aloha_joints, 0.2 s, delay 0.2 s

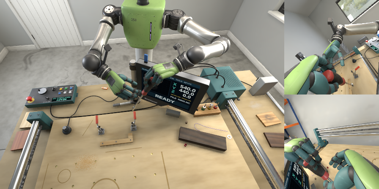R joints 67 8 -30 70 77 -72 28, 649 66 382, -31 74 -60, 89 45 9, 44, tips 15 17 125, 21 76 125, 4 76 126, -12 77 122, -27 78 110. L joints 85 49 -67 89 -65 48 149, 625 126 394, 24 -42 -87, -40 78 -48, 23, tips 15 -26 124, 24 -64 125, 7 -64 125, -10 -43 56, -22 -42 51. Camera 1066 164 884, -60 -10 -79, -16 99 -1
[1.489, 0.854, -1.177, 1.552, -1.137, 0.846, 2.608, 0.24, 0.015, -0.026, 0.124, 0.024, -0.064, 0.125, 0.007, -0.064, 0.125, -0.010, -0.043, 0.056, -0.022, -0.042, 0.051, 1.165, 0.142, -0.530, 1.216, 1.346, -1.250, 0.483, 0.46, 0.015, 0.017, 0.125, 0.021, 0.076, 0.125, 0.004, 0.076, 0.126, -0.012, 0.077, 0.122, -0.027, 0.078, 0.110]

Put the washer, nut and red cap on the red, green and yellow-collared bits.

[1.485, 0.852, -1.172, 1.546, -1.128, 0.851, 2.596, 0.09, 0.017, -0.046, 0.119, 0.022, -0.054, 0.122, 0.006, -0.054, 0.120, -0.011, -0.043, 0.056, -0.022, -0.042, 0.050, 1.160, 0.127, -0.528, 1.207, 1.348, -1.235, 0.475, 0.46, 0.015, 0.017, 0.125, 0.021, 0.077, 0.125, 0.004, 0.076, 0.126, -0.012, 0.077, 0.122, -0.027, 0.078, 0.110]
